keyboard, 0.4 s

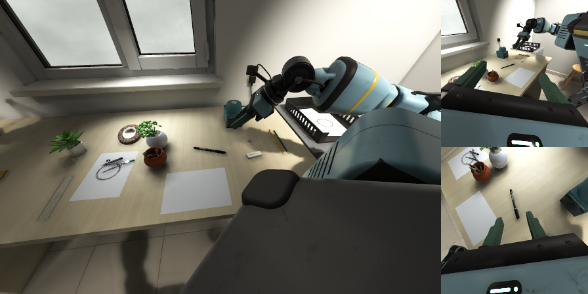R 56 272 431, -63 75 18, 28 0 96, 48. L -342 181 63, 71 7 71, 67 27 -69, 110. Camera 433, 0 67 74, 100 0 0

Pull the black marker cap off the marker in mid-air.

R> a44 f59 w17 k3 q3 l12
